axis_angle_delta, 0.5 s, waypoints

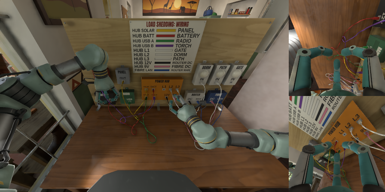R 557 -181 257, 96 27 3, 7 -16 -98, 33, tips 0 -25 147, 21 12 147, -21 12 147. L 530 198 268, 0 0 -100, 86 51 0, 26, tips 0 21 133, 18 -10 132, -19 -11 132. Base. Head 0 36. Camera 113 -1 607, 81 0 -59, 0 -100 0

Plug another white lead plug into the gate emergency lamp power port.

right position: -1.4 -1.9 0.1; rotation: -0.06 0.51 0.86 3.1; thumb: 0.0 0.0 0.0; index: 0.0 0.0 0.0; middle: -0.1 0.1 0.0
left position: 0.0 0.0 0.0; gripper: 2.6; thumb: 0.0 0.0 0.0; index: 0.0 0.0 0.0; middle: -0.1 0.0 -0.1
